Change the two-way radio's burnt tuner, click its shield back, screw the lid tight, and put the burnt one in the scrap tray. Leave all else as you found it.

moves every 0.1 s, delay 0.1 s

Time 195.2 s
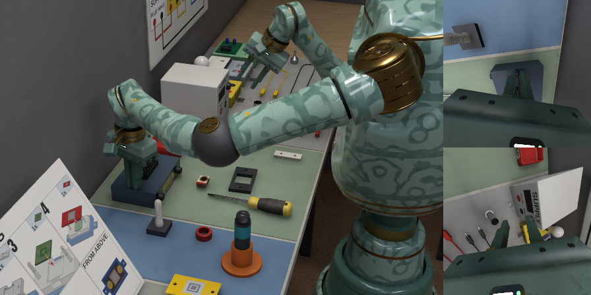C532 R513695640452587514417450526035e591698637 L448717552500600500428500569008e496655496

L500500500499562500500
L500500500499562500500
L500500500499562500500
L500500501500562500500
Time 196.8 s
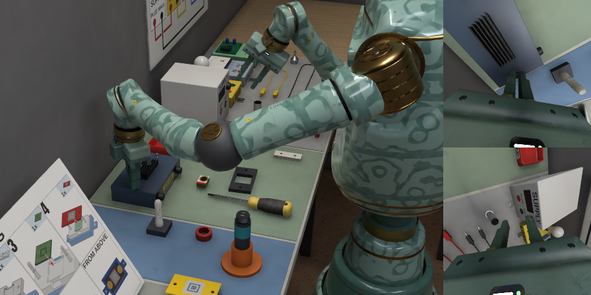C532 R513695640452587514417450526035e591698637 L448717552500600500536500407007e497658498

L501500501500562500500
L501500501500562500500
L501500500500562500500
L501500500499554500512
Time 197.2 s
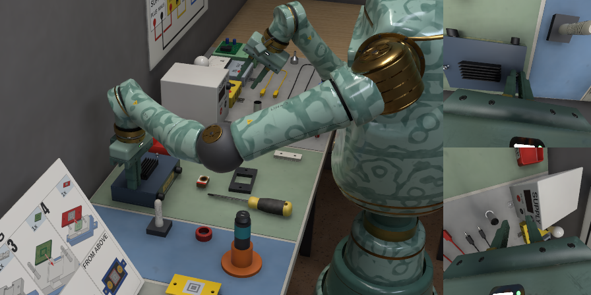C532 R513695640452587514417450526035e591698637 L448717552500600500460500408007e497658498

L501500500500512500500
L501500500500467500500
L500499499500443500500
L500499500500438500500
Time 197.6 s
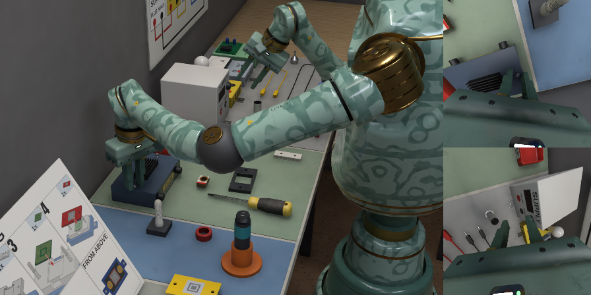C532 R513695640452587514417450526035e591698637 L449717552500600500425500433019e497659498

L500500500501438500500
L500500500501438500500e498496498
L500499500500438500500
L500499500500438500500
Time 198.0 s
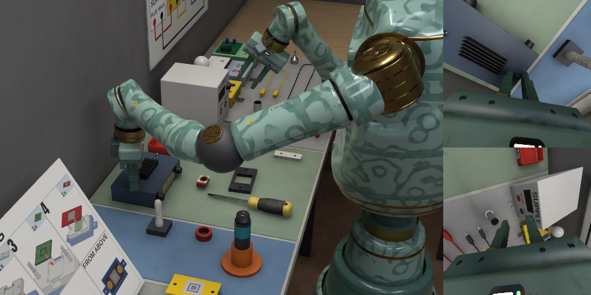C532 R513695640452587514417450526035e591698637 L448718552500600501515501401019e497658497

L501500500500438500500
L501499500500438500500
L500499500500438501500
L500499500500438501500
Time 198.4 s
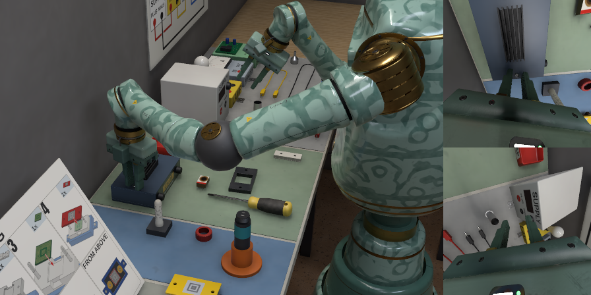C532 R513695640452587514417450526035e591698637 L448717552500600500581500441019e497657497

L500499499500438500500
L501499499501439500500
L501500500501439500500
L500500500500438500500
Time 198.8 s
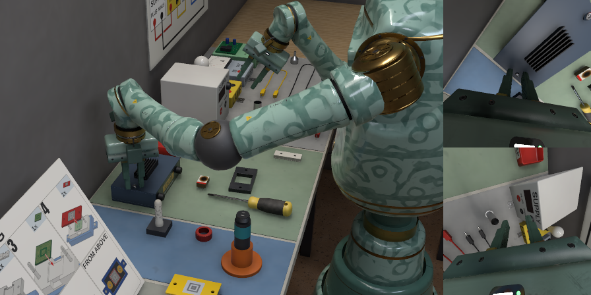C532 R513695640452587514417450526035e591698637 L448717552500600500593500537019e496657497

L500499500500438500500
L500499500500438500500e498494498
L501500500501438500500
L500500499501438500500
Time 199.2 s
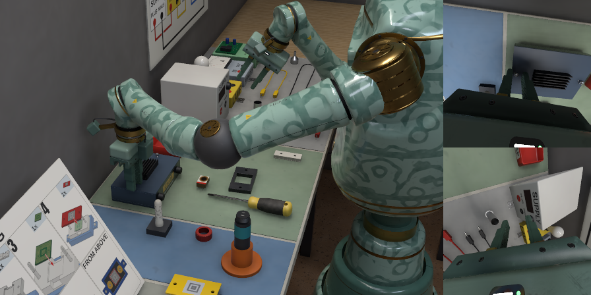C532 R513695640452587514417450526035e591698637 L448717552500600500530500596019e496656497

L500499500500438500500
L500499500500438500500
L501499501500438501500
L501499500500447501481
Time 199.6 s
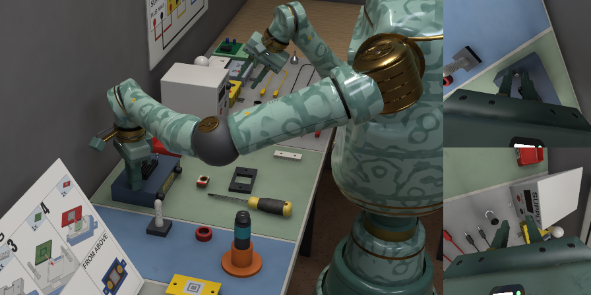C532 R513695640452587514417450526035e591698637 L448717552500600500444500583019e495654497

L501500499501488500500
L500500499500533500500
L500500499500557500500
L500500500500562500500
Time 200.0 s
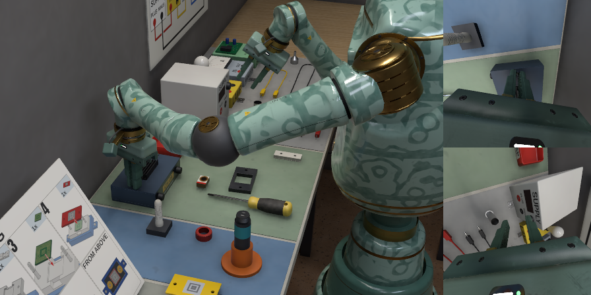C532 R513695640452587514417450526035e591698637 L448717552500600500428500569007e495654496

L500500500500562500500
L500500500499562500500
L500500500499562500500
L500500500499562500500
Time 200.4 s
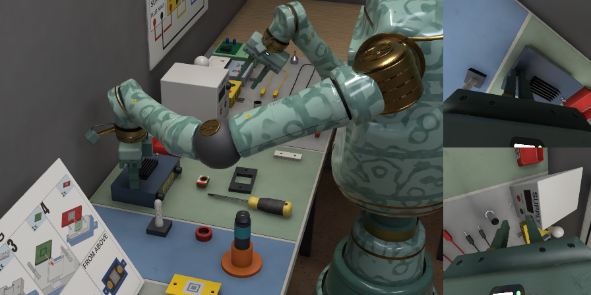C532 R513695640452587514417450526035e591698637 L449717552500600500509500600007e496656496

L500500501500562500500
L500500501500562500500
L500500501500561500500
L500500501500561500500
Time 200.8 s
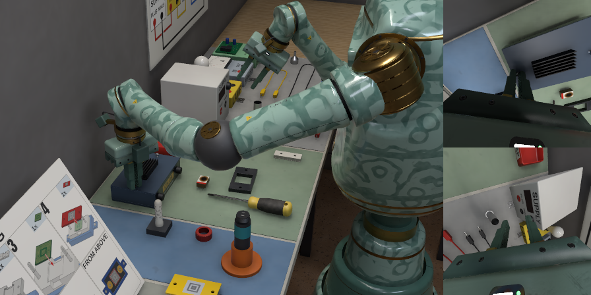C532 R513695640452587514417450526035e591698637 L448717551500600500583500555007e496657497

L501500501499562500500
L501500501499562500500
L501500501500562499500
L501500501500562499500
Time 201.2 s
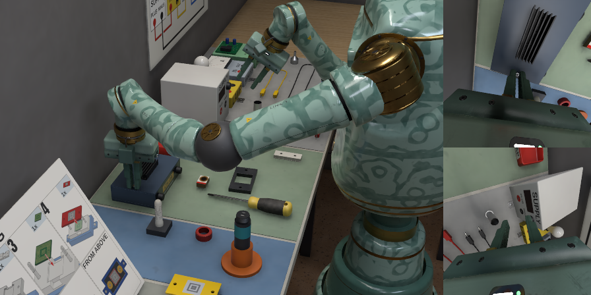C532 R513695640452587514417450526035e591698637 L448717551499600500595500470007e497658497

L502500501500562500500
L502500501500562500500
L502500501500562499500
L502500501499562499500
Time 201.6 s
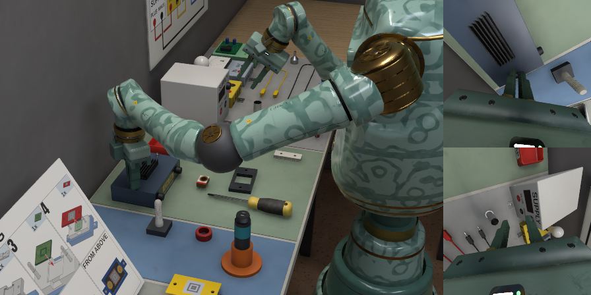C532 R513695640452587514417450526035e591698637 L448717552499600500536500407007e497658497

L502500501499562499500
L502500500500562499500
L502500500500562499500
L502500500500558500500e499499498
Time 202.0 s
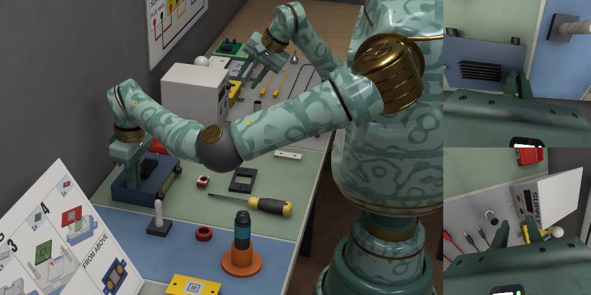C532 R513695640452587514417450526035e591698637 L448717552500600500450500414007e497659498

L502500500500537500500
L502500500500515499500
hold
hold
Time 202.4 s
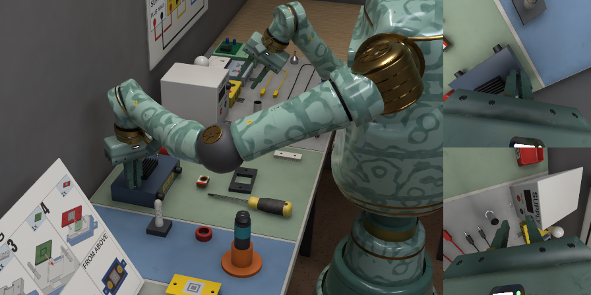C532 R513695640452587514417450526035e591698637 L448717552500600500412500453007e497659498

L501500500500500500513
hold
hold
hold
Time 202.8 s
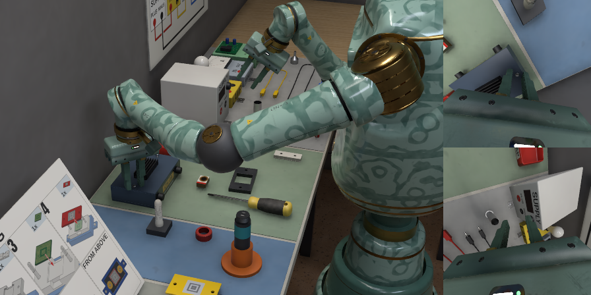C532 R513695640452587514417450526035e591698637 L448717552500600500412500453020e497659498

L501499499
L501496499
L501493500500498500500
L500489502500492500500
L501486503500484500500
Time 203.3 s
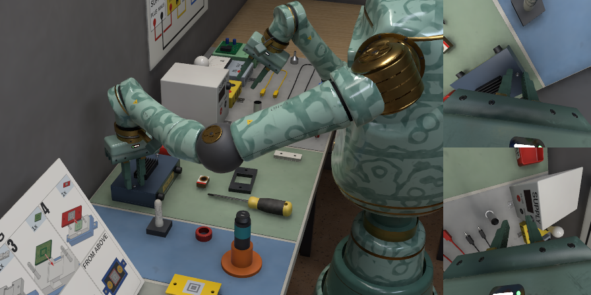C532 R513695640452587514417450526035e591698637 L448716552500600500412500452020e497658497

L502485505500472500500
L503486508500461500500
L503488510500452500500
L504489511501447500500
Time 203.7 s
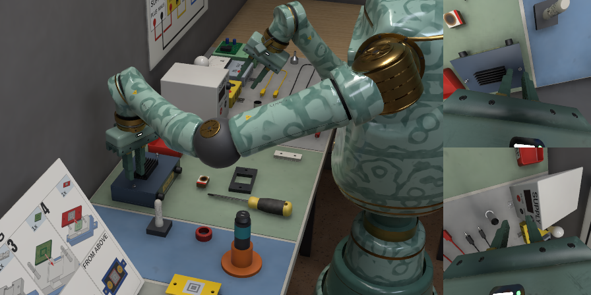C532 R513695640452587514417450526035e591698637 L449710554500600500436500423020e496655498

L504490510500444500500
L504491510500444500500
L504492511500444500500
L504493512500445500500
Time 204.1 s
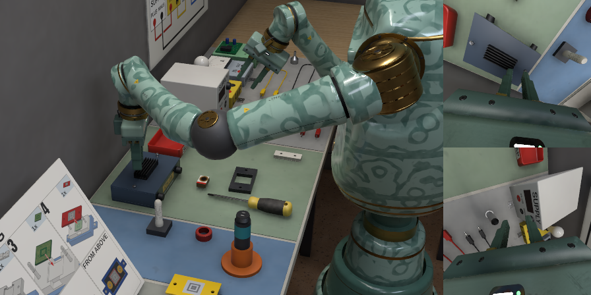C532 R513695640452587514417450526035e591698637 L451707558500600500509500400020e495652500

L504496513500445500500
L504498513500445501500
L505499513501445501500
L505500514501445500500
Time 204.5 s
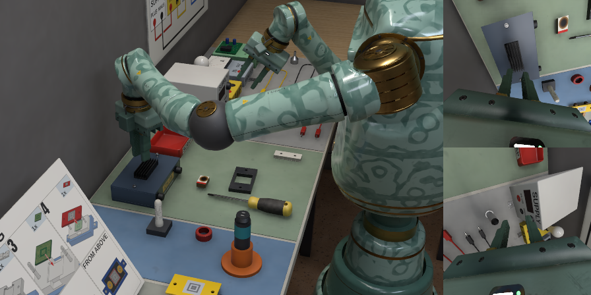C532 R513695640452587514417450526035e591698637 L452705563500600500578500437020e494650504

L505499514501445500500
L505499514500445500500
L505499514500445500500e499491511
L504500513500445500500
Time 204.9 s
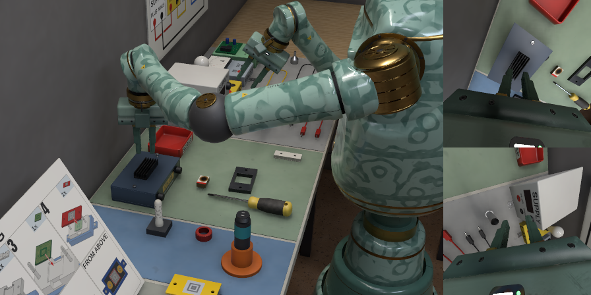C532 R513695640452587514417450526035e591698637 L454705569500600500599500512020e494648508

L504500513501445500500
L505501513501445500500
L505502513501445500500
L504505512500445500500
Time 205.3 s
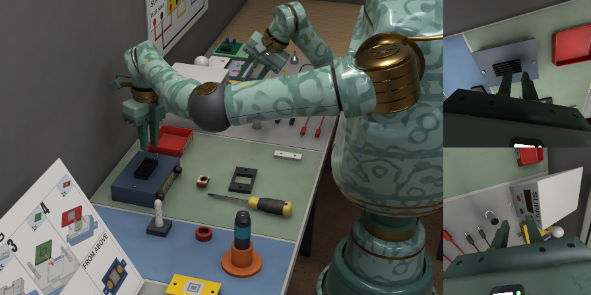C532 R513695640452587514417450526035e591698637 L456705574500600500568500573020e493645513

L504507511500444500500
L504508510500444500500
L504509510501444501500
L503509510501446501500
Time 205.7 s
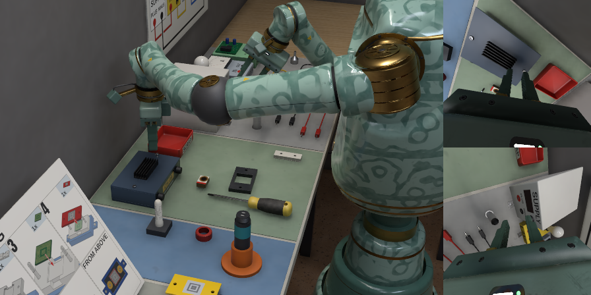C532 R513695640452587514417450526035e591698637 L458708580500600500485500599020e494645518

L503509509501450500500
L503507508500456500500
L502505505500468500500e501497507
L502503504500480500500
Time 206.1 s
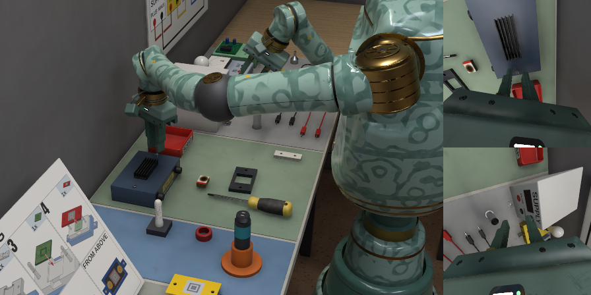C532 R513695640452587514417450526035e591698637 L459712584500600500423500564020e496645522

L501501501500490500500
hold
L500499500
hold
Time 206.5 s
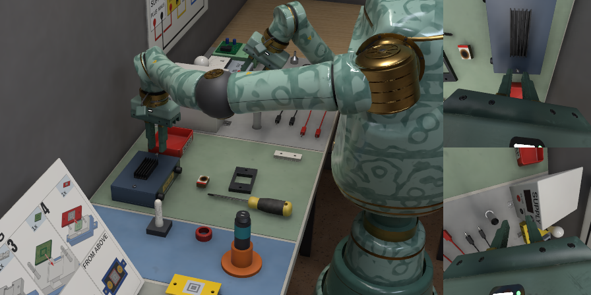C532 R513695640452587514417450526035e591698637 L459713585500600500412500548020e496644523

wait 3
L500504499
L500509499
L500511499
L500510500
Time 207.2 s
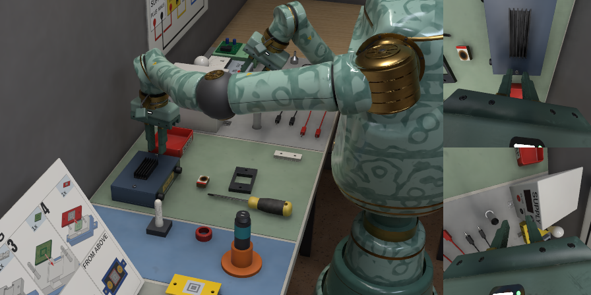C532 R513695640452587514417450526035e591698637 L459714584500600500412500548020e496645524

L501506500
L501502500500504501480
L500500499500525501500
L500500499500547500500
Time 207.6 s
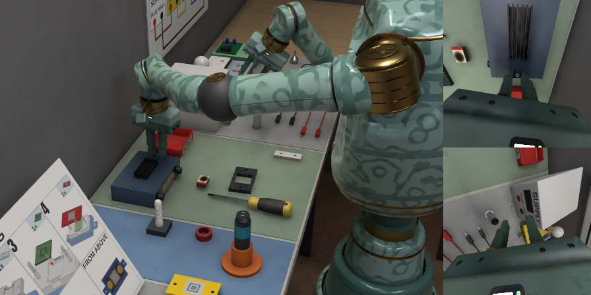C532 R513695640452587514417450526035e591698637 L459717585500600500413500550008e497647524

L500500499500559500500
L500500499500561500500
L499500500499562500500
L499500500499562500500
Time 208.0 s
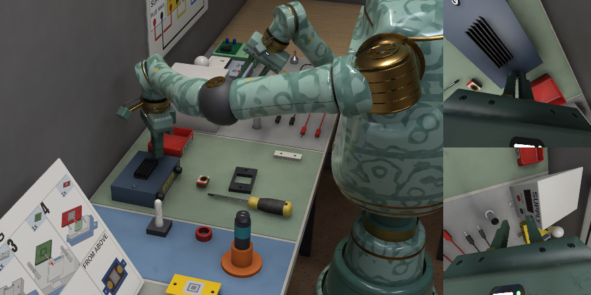C532 R513695640452587514417450526035e591698637 L459717584500600501472499596008e497649524

L499500500499562500500e501499501
L499500500500562500500
L499500500500562500500
L500500500500561500500
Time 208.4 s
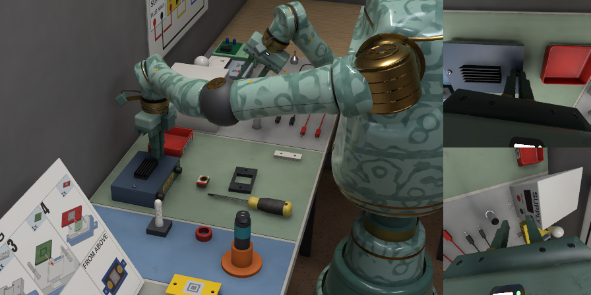C532 R513695640452587514417450526035e591698637 L459717584500600500558500581008e498649524

L500500501500562500500
L500500501500562500500
L500500501500562500500
L500500501500562500500
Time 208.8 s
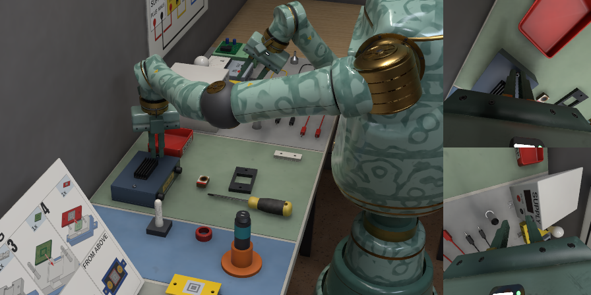C532 R513695640452587514417450526035e591698637 L459717584500600500599500517008e498651524

L501500501500562500500e500499500
L501500501500561500500
L501500501500562500500
L501500501500562500500
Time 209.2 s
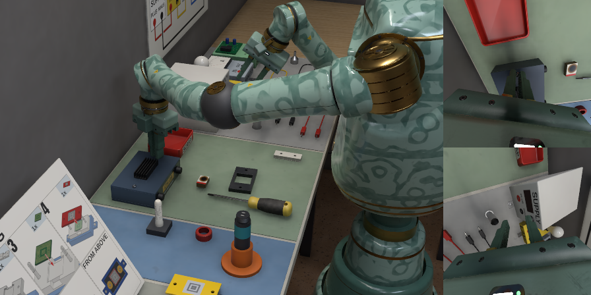C532 R513695640452587514417450526035e591698637 L459717584500600500567500426008e499651524

L501500500500562500500
L501500500500562500500
L501500500499562500500
L501500500499561500500
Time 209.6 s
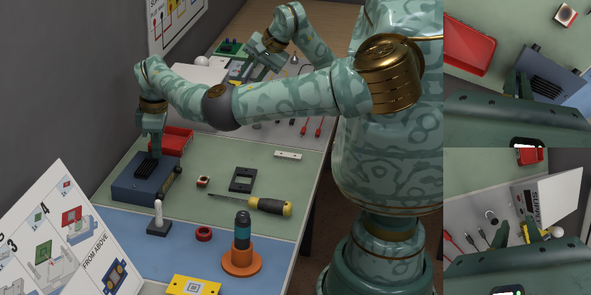C532 R513695640452587514417450526035e591698637 L459717584500600501484500401008e499652524

L501500500499562500500e500499500
L501500499499554500511
L501500499500512500500
L501499499500467500500
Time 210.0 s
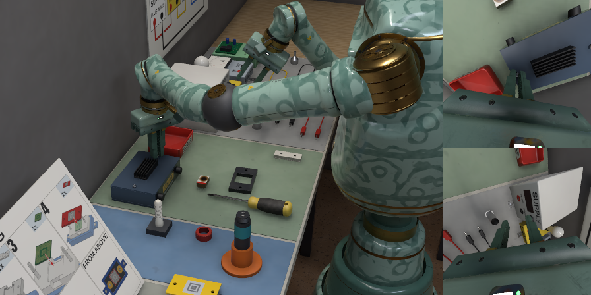C532 R513695640452587514417450526035e591698637 L459717585499600500415500448016e499652525

L500499500500443500500
L500499500500438500500
L500499500501438500500e499496499
L501499500501438500500
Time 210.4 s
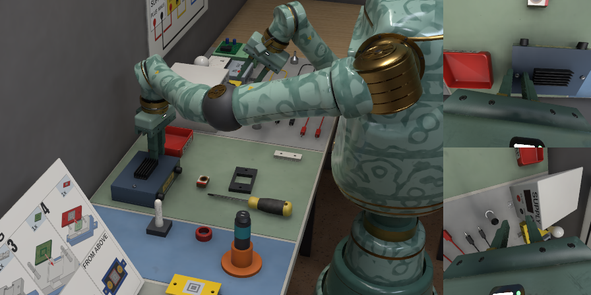C532 R513695640452587514417450526035e591698637 L459717584500600500463500407019e499652525

L501499500500438500500
L501500500500438500500
L500500500500438500500
L500500499500438500500e498497499
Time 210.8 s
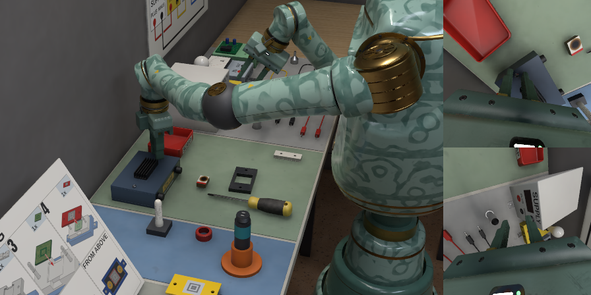C532 R513695640452587514417450526035e591698637 L459717585500600500550500413019e499651525

L500500500500438500500
L500499500500438500500
L500499500501438501500
L501499499501438501500
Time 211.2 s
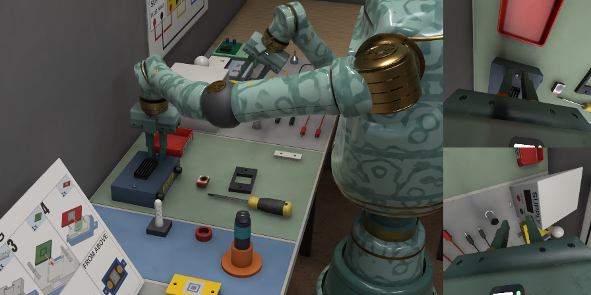C532 R513695640452587514417450526035e591698637 L459717585500600500599500485019e499651525

L501499499500439500500e499496500
L500499500500439499500
L500499501501438500500
L501500500501438500500
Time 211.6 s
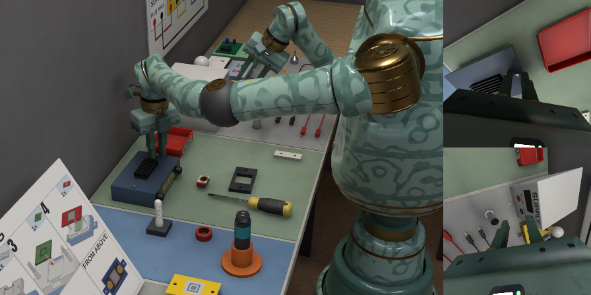C532 R513695640452587514417450526035e591698637 L459717584500600500574500567019e498649525

L500500499500438500500
L500500499500438500500e498495500
L501499500501438500500
L500499500501438500500
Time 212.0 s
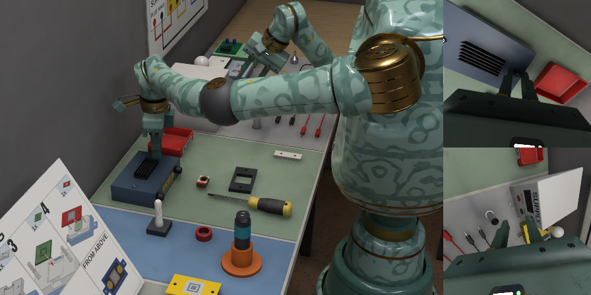C532 R513695640452587514417450526035e591698637 L459717584500600500493500600019e498649525

L501499500500438500500
L501499500500443500500
L500499500500464500500
L500500500500485500500
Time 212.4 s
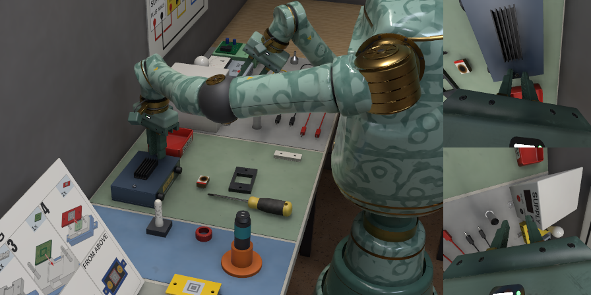C532 R513695640452587514417450526035e591699637 L459717584500600500419500559019e497648524

hold
hold
L500499500500526500481
L500499499500550500500
